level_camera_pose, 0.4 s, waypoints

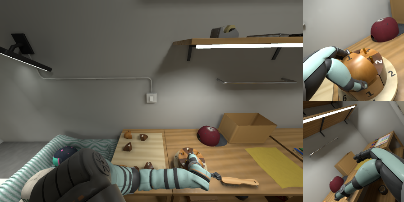R 420 464 -68, -25 2 97, 97 -6 25, 81, tips 13 -10 103, 18 89 104, 3 90 105. L 245 605 338, 33 92 19, 9 17 -98, 50, tips 13 -7 104, 18 -69 105, 4 -70 105. Base. Head 46 28. Camera 1539, -1 48 88, 100 1 0
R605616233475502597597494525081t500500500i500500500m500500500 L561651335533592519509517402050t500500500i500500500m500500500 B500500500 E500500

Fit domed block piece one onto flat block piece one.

L561654334532593519508518402036t501477497i499512499m499509499
